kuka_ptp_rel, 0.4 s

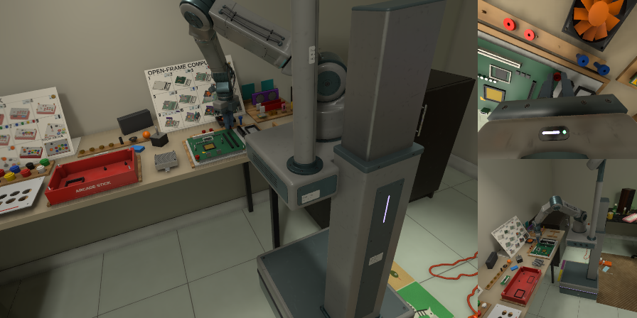R joints -60 53 -48 115 64 43 123, 480 192 43, 0 0 -100, 45 -89 0, 15. Torso joints 538. Base. Camera -582 492 544, 81 -25 -52, -35 -93 -11

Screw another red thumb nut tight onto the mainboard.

PTP_REL {A1 -3.67, A2 4.08, A3 -5.84, A4 0.03, A5 5.58, A6 5.50, A7 37.10}
GRIP(0.0)
